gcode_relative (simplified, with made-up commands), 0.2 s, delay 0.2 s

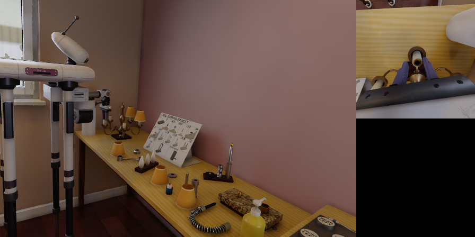R 579 462 191, 1 1 -100, -16 99 1, 38. Base. Camera -237 -1476 637, 64 75 -19, 77 -63 9

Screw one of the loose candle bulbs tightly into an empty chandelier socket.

G91 G1 X-0.6 Y-45.2 Z0.3 A-0.1 B0.1 C1.7 S44.1
